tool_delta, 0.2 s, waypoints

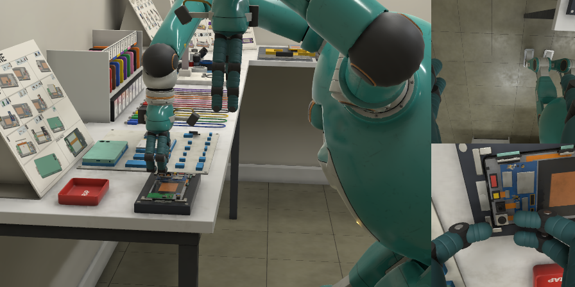R -108 458 1458, 0 100 -1, -13 -1 -99, 21, tips 0 -20 130, 12 18 131, -12 18 130. L 24 213 1088, 0 100 0, 9 0 100, 126, tips 0 75 145, 12 -74 147, -12 -74 147. Base. Camera 1251, 1 26 96, 100 -2 0

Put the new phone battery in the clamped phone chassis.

R500500498500500500504t500496500i500504500m500505500 L500500500 B500500500
